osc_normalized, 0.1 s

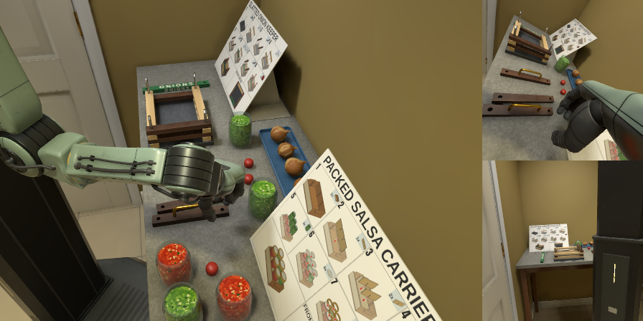R 436 135 109, 1 0 -100, -2 100 0, 35, tips 19 29 148, 31 83 150, 8 83 150, -13 49 79. Base. Camera 674 -303 711, -28 68 -68, 91 40 2

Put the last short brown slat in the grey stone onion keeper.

[-0.117, 0.063, -0.036, -0.002, 0.002, 0.126, 0.39, 0.000, 0.000, 0.000, 0.000, 0.000, 0.000, 0.000, 0.000, 0.000, 0.000, 0.000, 0.000, 0.000, 0.000, 0.000]
